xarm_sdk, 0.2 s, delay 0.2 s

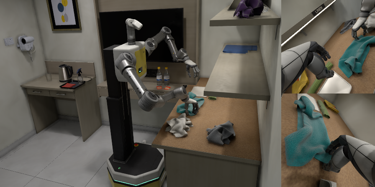R 533 -45 19, 0 0 -100, 65 76 0, 42, tips 14 21 134, 25 79 136, 6 80 135, -11 80 132. L 475 316 204, 15 -9 -98, -85 50 -18, 45, tips 14 -20 134, 25 -81 135, 7 -82 135, -11 -82 132. Base. Camera 884 -1787 887, -37 85 -36, 92 38 -7
right.set_servo_cartesian([533.4, -44.7, 18.9, 179.9, 0.2, 139.7])
right.set_gripper_position(343)
right.move_thumb(13.8, 21.5, 134.2)
right.move_index(24.6, 79.4, 135.6)
right.move_middle(6.4, 79.5, 135.4)
right.move_ring(-11.2, 79.9, 131.8)
left.set_servo_cartesian([474.5, 315.7, 203.7, -169.8, -0.2, -120.2])
left.set_gripper_position(371)
left.move_thumb(13.6, -20.1, 134.1)
left.move_index(24.8, -81.4, 135.2)
left.move_middle(6.8, -81.7, 134.8)
left.move_ring(-11.3, -81.7, 131.6)
base.move(0.0, 0.0, 0.0)

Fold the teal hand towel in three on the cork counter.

right.set_servo_cartesian([532.9, -44.7, 15.5, 180.0, 0.2, 139.7])
right.set_gripper_position(344)
right.move_thumb(13.4, 21.2, 134.3)
right.move_index(24.7, 79.9, 135.7)
right.move_middle(6.5, 80.3, 135.3)
left.set_servo_cartesian([474.7, 315.7, 203.3, -169.8, -0.2, -120.2])
left.move_thumb(13.3, -19.6, 134.3)
left.move_index(24.8, -82.0, 135.1)
left.move_ring(-11.3, -81.8, 131.6)
